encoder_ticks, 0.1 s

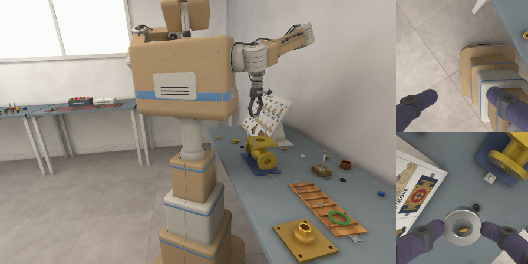R joints 111 38 -116 130 -70 5 26, 305 -251 208, 0 1 -100, -89 45 0, 34, tips 0 -25 145, 0 26 146. L joints 128 31 -103 113 -84 32 -100, 345 226 359, 0 0 -100, 0 -100 0, 50, tips 0 33 146, 0 -33 147. Torso joints 639. Base. Camera -806 -415 504, 85 40 -34, 41 -91 -5
3316,2480,732,3523,1254,2105,2339,34,0,-25,145,0,26,146,3508,2400,872,3338,1097,2416,915,50,0,33,146,0,-33,147,639,0,0,2048

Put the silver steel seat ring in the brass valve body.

3320,2486,734,3538,1253,2101,2348,19,0,1,134,0,-12,128,3512,2403,879,3353,1097,2418,929,49,0,33,146,0,-33,147,639,-23,-13,2049
